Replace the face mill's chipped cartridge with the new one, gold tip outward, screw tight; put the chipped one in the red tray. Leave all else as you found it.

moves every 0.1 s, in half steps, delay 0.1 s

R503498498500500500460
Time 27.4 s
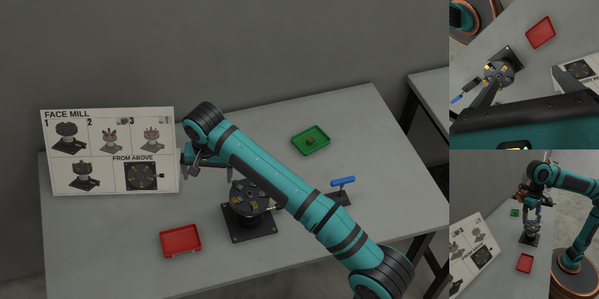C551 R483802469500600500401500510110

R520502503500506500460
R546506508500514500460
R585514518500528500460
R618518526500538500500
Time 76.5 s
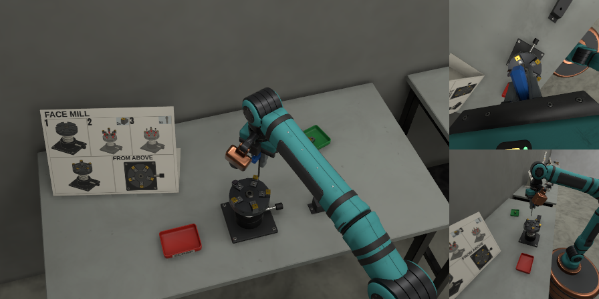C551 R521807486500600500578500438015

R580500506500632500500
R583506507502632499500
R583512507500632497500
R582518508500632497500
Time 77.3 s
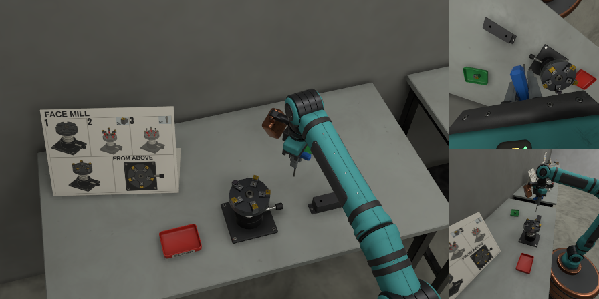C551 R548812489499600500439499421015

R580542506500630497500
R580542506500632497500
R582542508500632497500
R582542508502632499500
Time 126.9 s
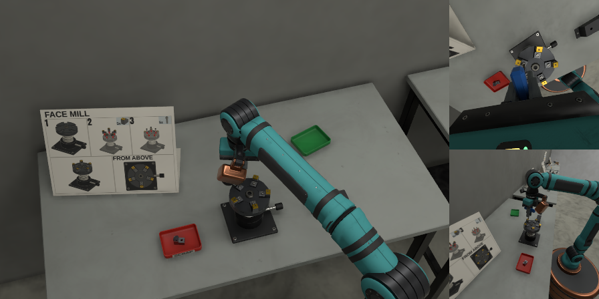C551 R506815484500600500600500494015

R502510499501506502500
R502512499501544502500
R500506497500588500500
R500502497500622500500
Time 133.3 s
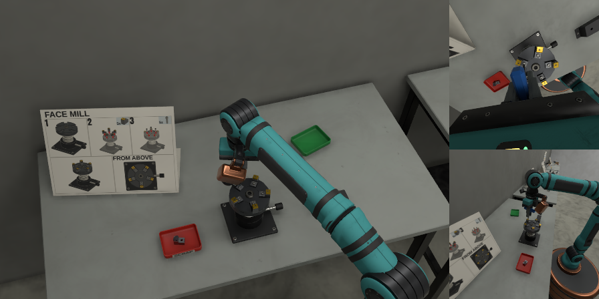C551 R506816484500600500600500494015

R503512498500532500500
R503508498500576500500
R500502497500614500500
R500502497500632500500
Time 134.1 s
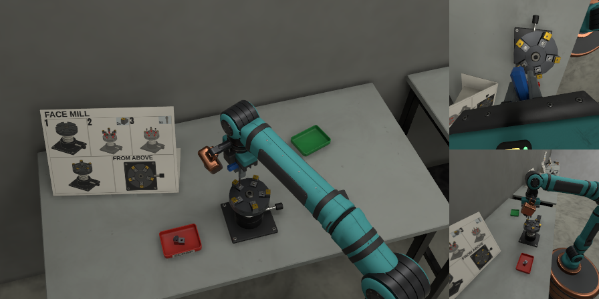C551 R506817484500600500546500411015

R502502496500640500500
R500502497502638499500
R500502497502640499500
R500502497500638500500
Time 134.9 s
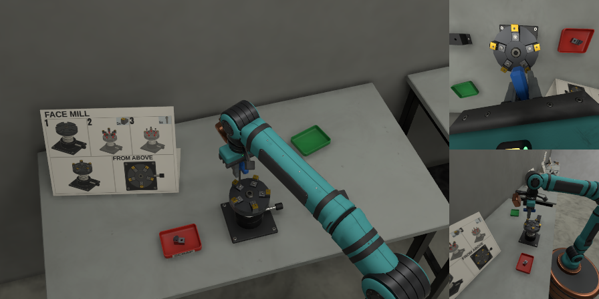C551 R506817484500600500409500459015

R502502496500638500500
R500502497500638500500
R500502497499640498500
R500502497499640498500
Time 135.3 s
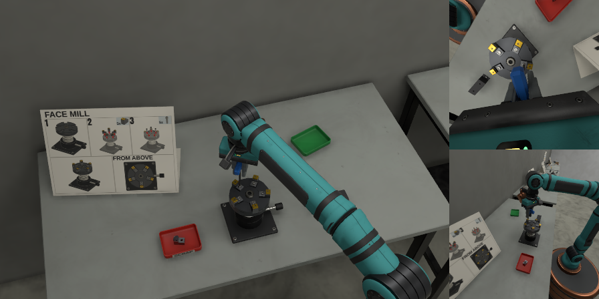C551 R506817484499600501407499537015

R500502497499640498500
R500502497498638501500
R502502499498638501500
R503502498498638501500
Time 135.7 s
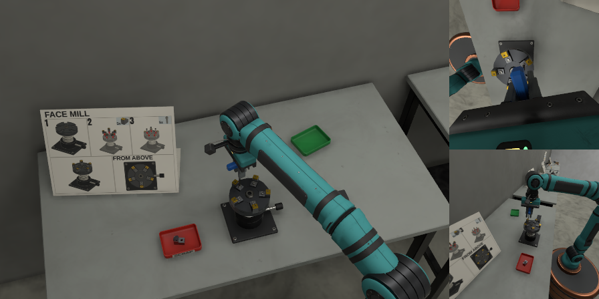C551 R506817484501600501463500593015

R500502497500640500500
R500502497500640500500
R500500497500624500500
R502492499498582501500
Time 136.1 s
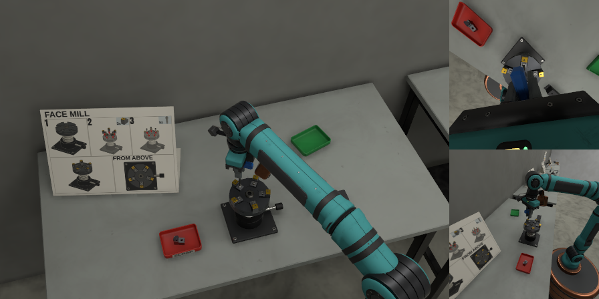C551 R506817484501600501542499591015

R502486499498522501500
R502486499498452501500
R500490497501402502500
R502494496501374502500
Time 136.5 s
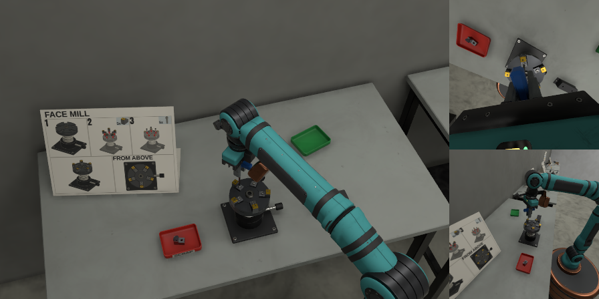C551 R506816484500600499549500587015

R502496496501364502500
R503496498500362500500
R502498499500362500500
R502498499500362500500
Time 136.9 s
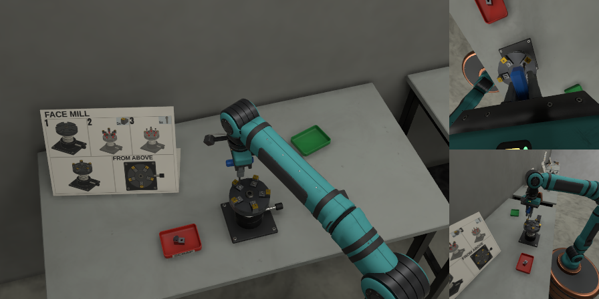C551 R506816484500600500473500596015

R500498497501362502500
R502496496501362502500
R502496496501362502500
R502496496501362502500
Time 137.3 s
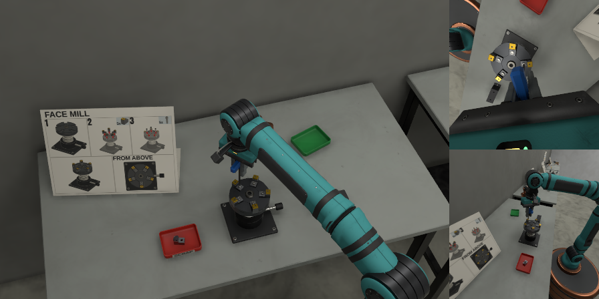C551 R505816484500600500412500547015

R502498499500362500500
R503498498500362500500
R503498498500362500500
R502498496500364503500
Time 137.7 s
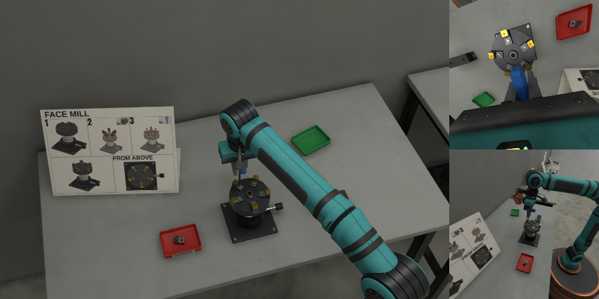C551 R505816484500600500405500468015

R502496496500364503500
R502496499498362501500
R502496499500362500500
R502498499500362500500
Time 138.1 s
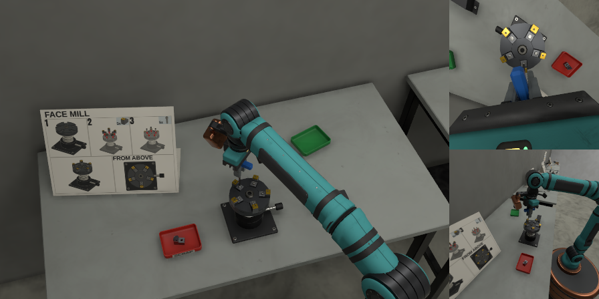C551 R505816484500600500457500410015

R503498498500362500500
R503498498498362501500
R503496498498362501500
R503496498498362501500
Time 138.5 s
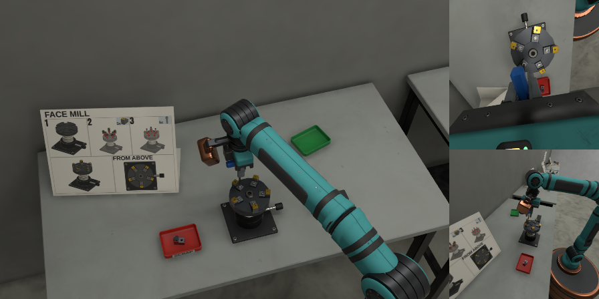C551 R506816484500600500536500407015

R503496498500362500500
R502498496500362500500
R500498497500368500500
R500498497500404500500
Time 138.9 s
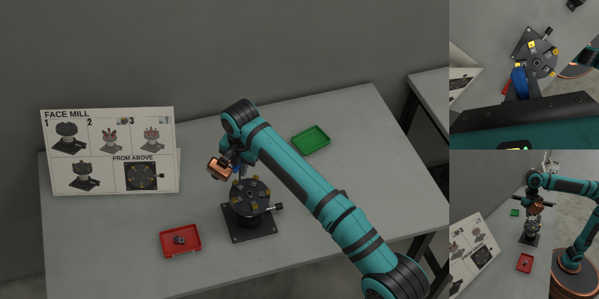C551 R506816484500600500592500462015

R502496499500446500500
hold
hold
hold
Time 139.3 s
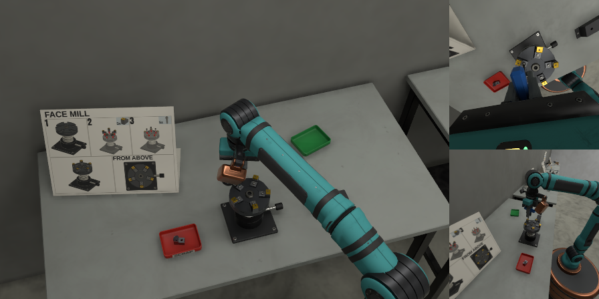C551 R506816484500600500600500494015

hold
R503506498
R503512498500506500500
R503512498500544500500
R500506497500588500500
R500502497500622500500
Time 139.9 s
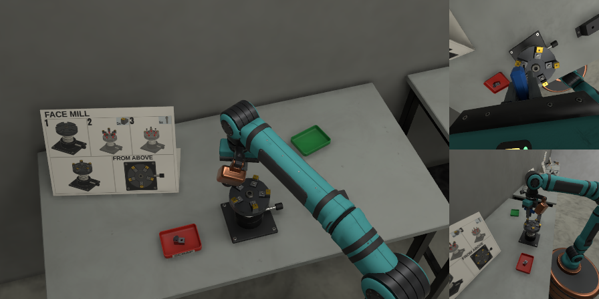C551 R506817484500600500599500489015

R500502497500636500500
R500502497500638500500
R500502497500640500500
R500502497500638500500
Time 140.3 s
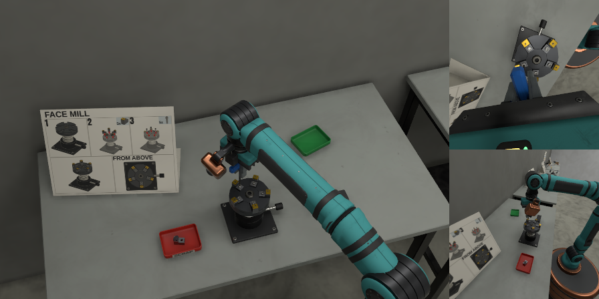C551 R506817484500600499566499425015

R500502497500640500500
R500502497502638499500
R500502497502640499500
R500502497502640499500
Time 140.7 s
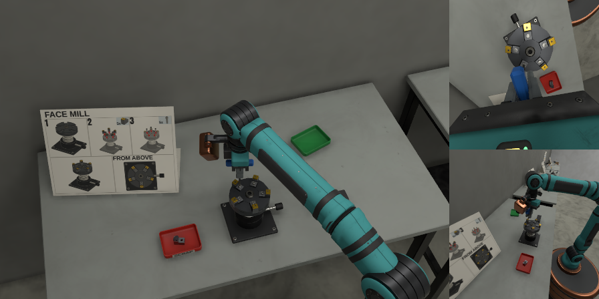C551 R505817484500600499491499400015

R500502497501640502500
R503502498501638502500
R502502499500638500500
R502502499500640500500
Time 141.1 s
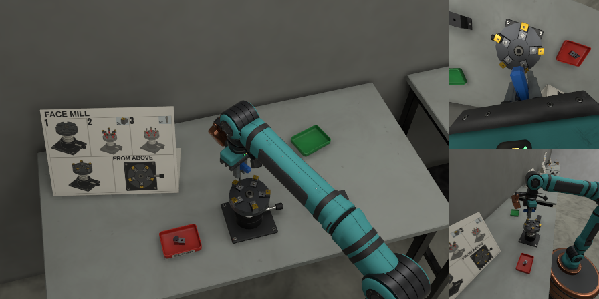C551 R505817484500600500422500438015

R500502497499640498500
R500502497500640500500
R500502497500638500500
R500502497500638500500
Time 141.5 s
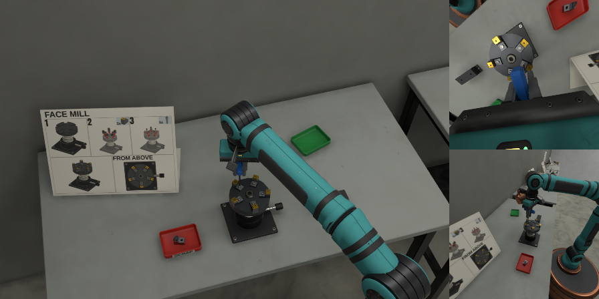C551 R505817484500600501403500524015

R500502497500638500500
R500502497500640500500
R500502497498640501500
R502502499498640501500
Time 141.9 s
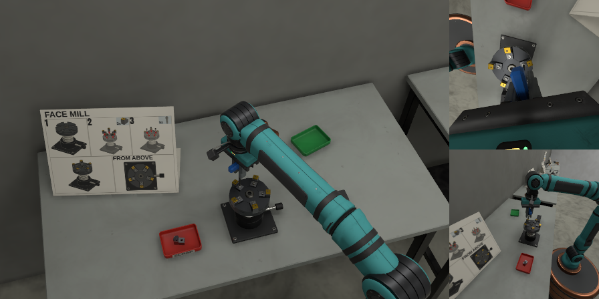C551 R506817484500600501442499581015

R502502499498640501500
R500502497498640501500
R500502497500638500500
R500498497500610500500
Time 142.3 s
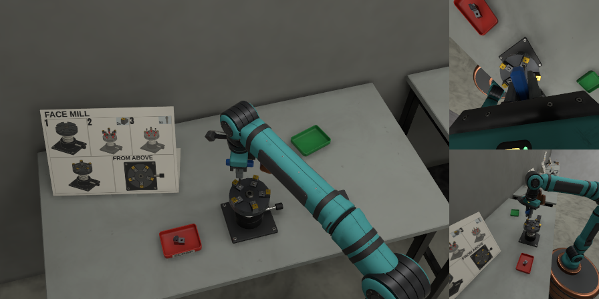C551 R506817484501600500519500598015

R500490497500566500500
R502486499498500501500
R502486499500436503500
R503490498500390503500
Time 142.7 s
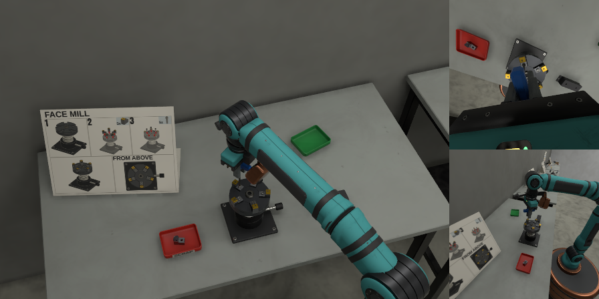C551 R506817484501600500561499579015

R502496496501370502500
R500498497500364500500
R500498497500362500500
R502498499500362500500
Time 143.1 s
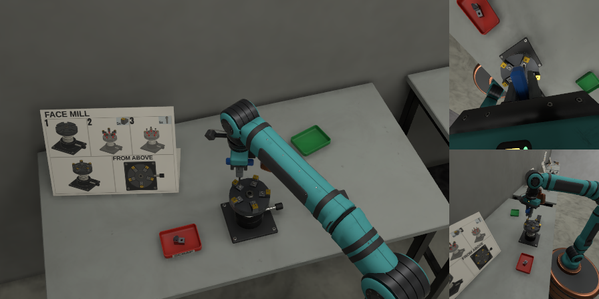C551 R506816484500600500497500600015

R503496498501362502500
R502496496501364502500
R502496496501362502500
R500498497500362500500
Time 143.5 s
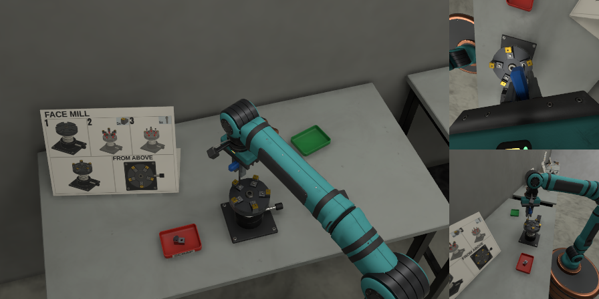C551 R506816484500600500425500567015

R500498497500362500500
R500498497500362500500
R502498496501362502500
R503496498501362502500
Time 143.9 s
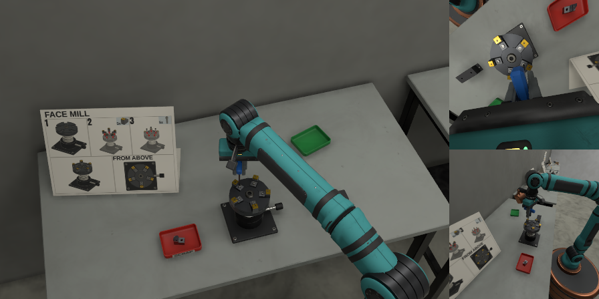C551 R505816484501600500402500482015

R503496498500362503500
R503496498498362501500
R503498498498362501500
R503498498500362500500
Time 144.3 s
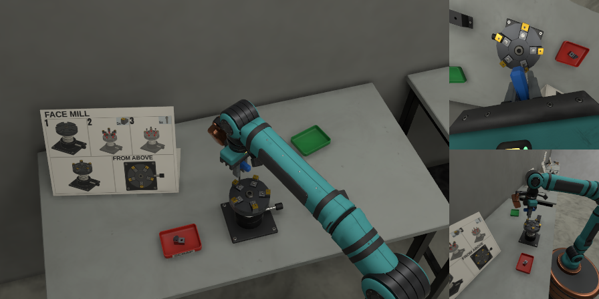C551 R505816484500600500437500422015

R503498498500364500500
R503496498500364500500
R503496498498362501500
R502496499498362501500
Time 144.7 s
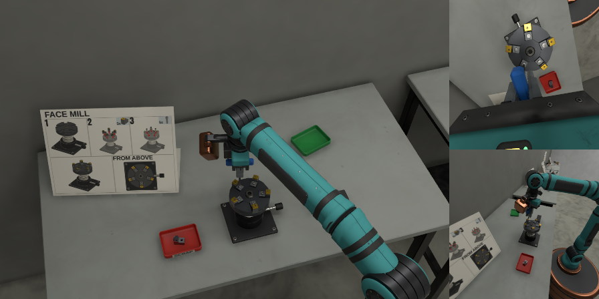C551 R506816484500600500522500402015

R502498499498362501500
R502498499500362500500
R503498498500362500500
R503496498500376500500
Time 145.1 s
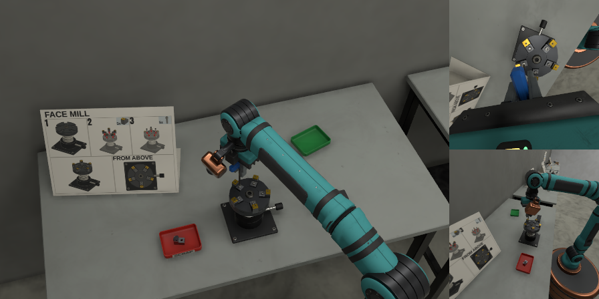C551 R506816484500600499580500441015

R502496496500416500500
R500498497500458500500
R500498497
hold
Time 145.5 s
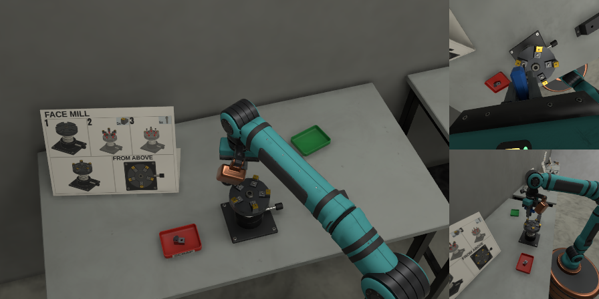C551 R506816484500600500600500493015

hold
R503504498
R503510498500506500500
R502510499500544500500
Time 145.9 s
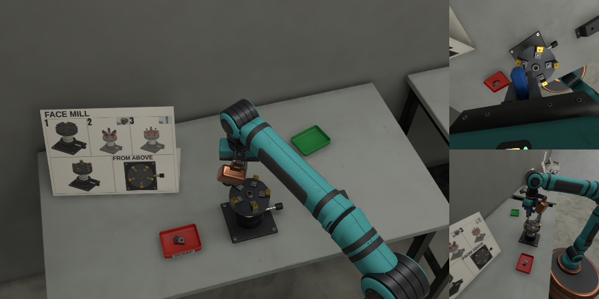C551 R506817484500600499600500494015

R500506497500588500500
R500502497500622500500
R500502497500634500500
R500502497500638500500
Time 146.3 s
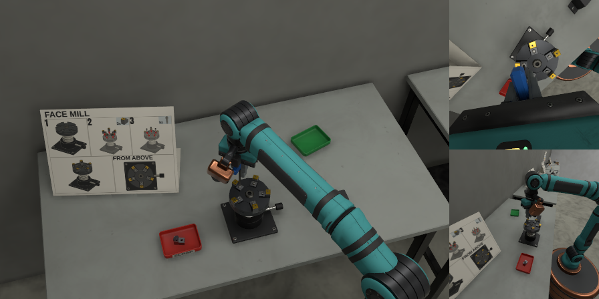C551 R506818484500600499585499448015

R500502497500638500500
R502502496500640500500
R502502496501640502500
R502502496501640502500
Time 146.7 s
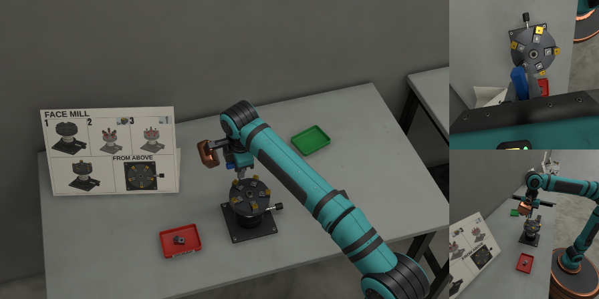C551 R505818484500600499521499402015

R500502497500638500500
R500502497499638498500
R500502497499638498500
R500502497500640500500
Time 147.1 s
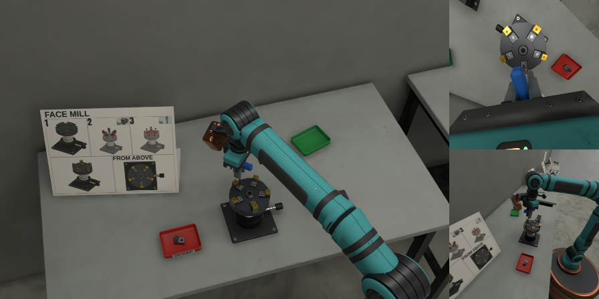C551 R505818484500600500444500417015

R500502497500640500500
R500502497500638500500
R500502497500638500500
R500502497500638500500
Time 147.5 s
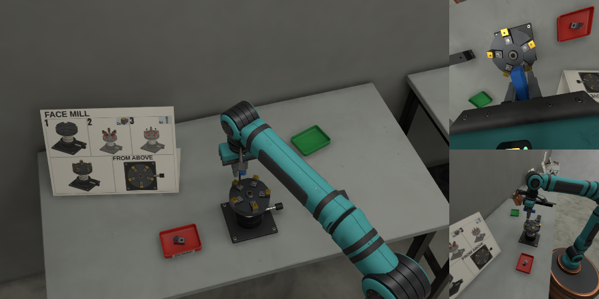C551 R505818484500600500401500484015

R500502497500640500500
R502502499500640500500
R502502499500640500500
R502502499498638501500
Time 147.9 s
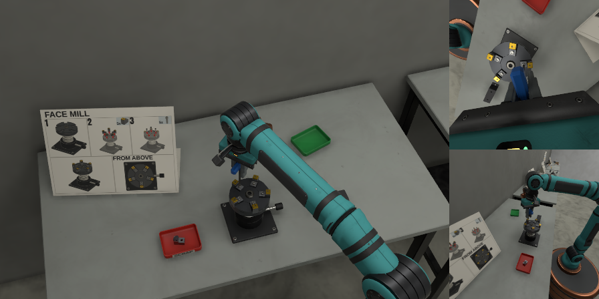C551 R506818484500600501420500560015

R500502497498638501500
R500502497500638500500
R500502497500640500500
R500502497500640500500
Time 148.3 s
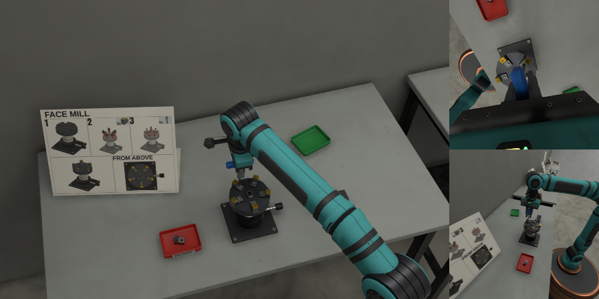C551 R506818484501600501489499599015

R502502499498638501500
R502498499498610501500
R502490499498566501500
R500486497501500502500
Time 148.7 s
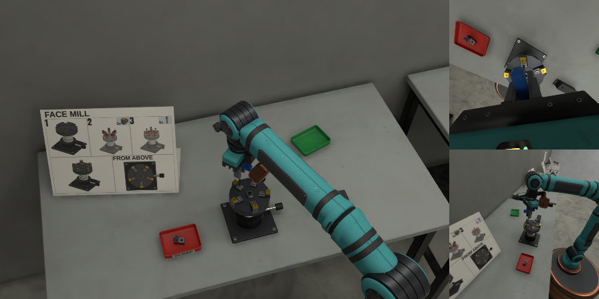C551 R506818484501600500558500581015

R500486497501436502500
R500490497501390502500
R502496499500368500500
R502498499500364500500
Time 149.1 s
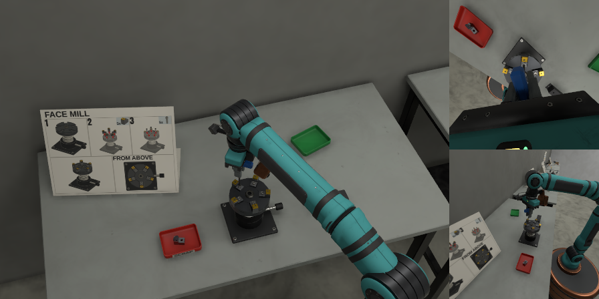C551 R505816484500600500526500596015

R502498496500364500500
R502496496501362502500
R502496496501362502500
R502496499501362502500
